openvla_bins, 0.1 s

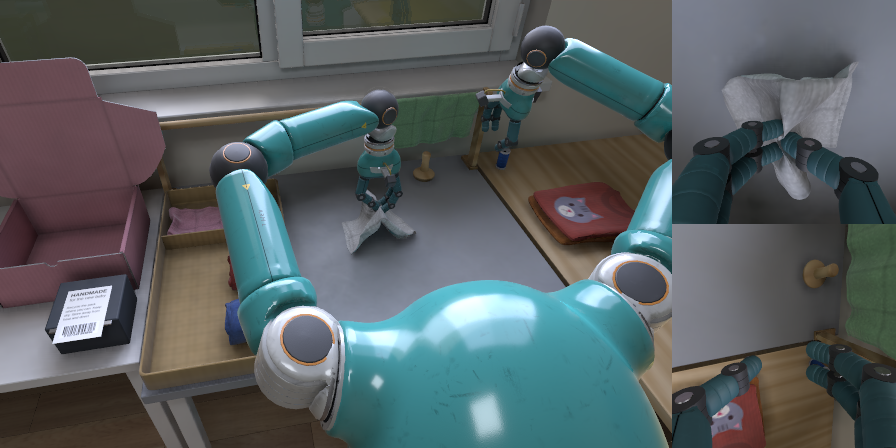R 351 -195 1019, -5 49 87, -17 -86 48, 39, tips 0 -29 146, 12 28 147, -12 27 147. L 95 -42 1030, 6 75 66, -98 17 -11, 0, tips 0 6 143, 12 -7 145, -12 -7 145. Base. Camera 721, 0 -76 -65

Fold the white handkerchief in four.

128 128 128 128 128 128 79 128 128 128 128 128 128 128 128 128 128 121 122 128 128 128 0 128 128 128 128 128 128 128 128 128 128 128 128
